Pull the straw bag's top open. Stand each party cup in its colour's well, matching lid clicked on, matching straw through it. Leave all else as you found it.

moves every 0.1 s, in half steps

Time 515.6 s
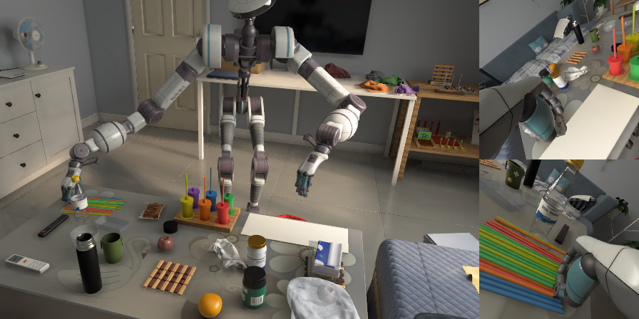C524 R303739642499600493481493402000t524548634i527568637m509554593e378654751 L575686593500600500559500581021t521463653i530421655m506421655e646628712

R500500500t501502498i501497497m500500497
R500498500m500499496
R500494500i501497499
R500490500m500500496
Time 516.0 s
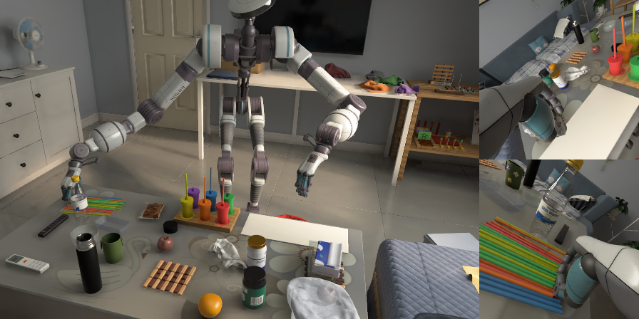C524 R303738643499600493481493402000t524548633i528568636m509553589e378654752 L575686593500600500559500581021t521463653i530421655m506421655e646628712

R503482499m500500496
R504474500
R509462499m500500497
R513450499
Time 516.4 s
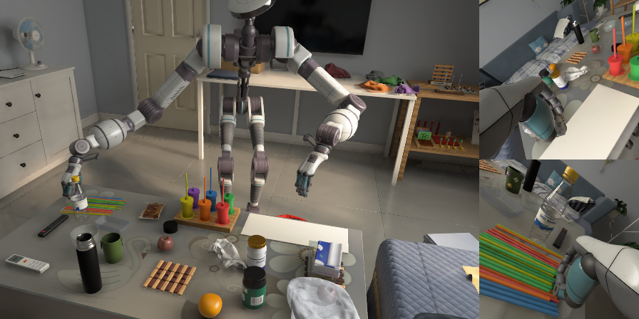C524 R304732642499600493481493402000t524548633i528568636m509554585e377654755 L575686593500600500559500581021t521463653i530421655m506421655e646628712

R518436498
R522426498499500497500m500501498
R520428497
R520440497
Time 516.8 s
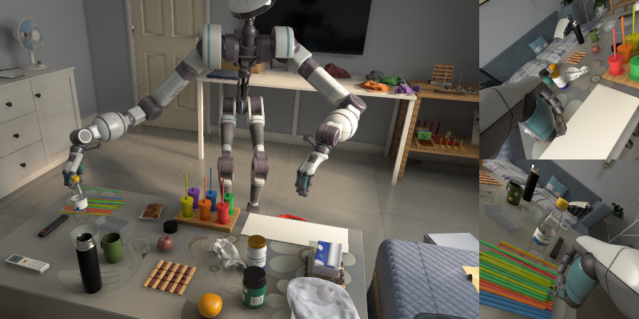C524 R308717642499600493481493402000t524548633i528568636m509555583e375652763 L575686593500600500559500581021t521463653i530421655m506421655e646628712

R515458499
R509472499
R503486499
hold
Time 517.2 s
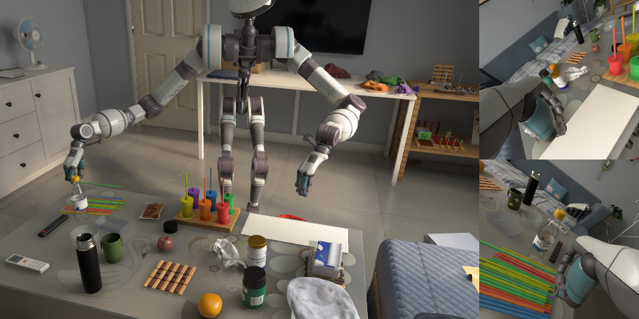C524 R310711642499600493481493402000t524548633i528568636m509555583e374651766 L575686593500600500559500581021t521463653i530421655m506421655e646628712

R500500500
hold
hold
R508494501499500504500e506508507
R519484501499498508500e511510517
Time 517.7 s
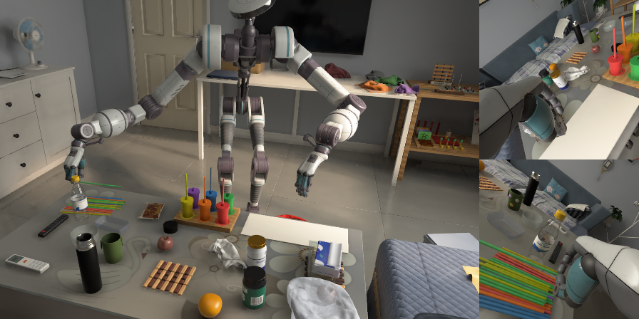C524 R311711642498600493481492402000t524548633i528568636m509555583e374652766 L575686593500600500559500581021t521463653i530421655m506421655e646628712

R533472502500496513500
R544458502497496518500
R561446503497496525500
R576434503496494528500
